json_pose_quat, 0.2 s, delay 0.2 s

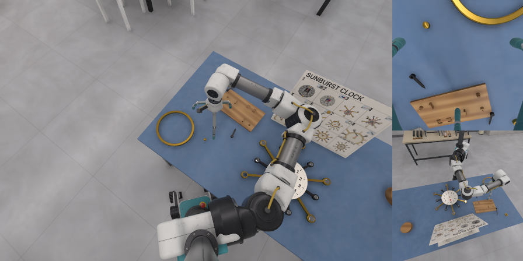R 521 -195 867, -1 -2 -100, 98 -20 -1, 175, tips 0 -116 186, 100 58 186, -100 58 186. Base. Camera 141 -23 1754, 35 -7 -93, -22 -98 0
{"arm": {"position": [0.521, -0.195, 0.867], "rotation": [0.006, 0.775, 0.632, -0.011], "gripper": 0.175, "thumb": [0.000, -0.116, 0.186], "index": [0.100, 0.058, 0.186], "middle": [-0.100, 0.058, 0.186]}, "base": [0.000, 0.000, 0.000]}

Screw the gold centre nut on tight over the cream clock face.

{"arm": {"position": [0.521, -0.195, 0.868], "rotation": [0.006, 0.775, 0.632, -0.010], "thumb": [0.000, -0.115, 0.187], "middle": [-0.101, 0.058, 0.186]}, "base": [0.078, 0.053, 0.114]}
